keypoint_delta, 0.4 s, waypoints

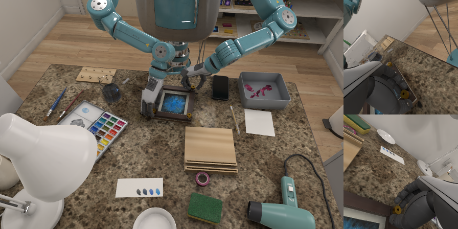R -71 625 495, -1 100 -1, -53 -1 -85, 24, tips 15 28 124, 24 66 126, 7 67 126. L 93 625 622, 1 100 0, 98 -1 -21, 23, tips 16 -28 124, 24 -66 125, 6 -66 125. Base. Camera 672, 0 80 60, 100 0 0

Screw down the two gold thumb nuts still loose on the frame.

R499500499467500512537500492t500500500i501500500m500500500 L500500501497500538503500466t499501501i500500500m500499500 B500500500
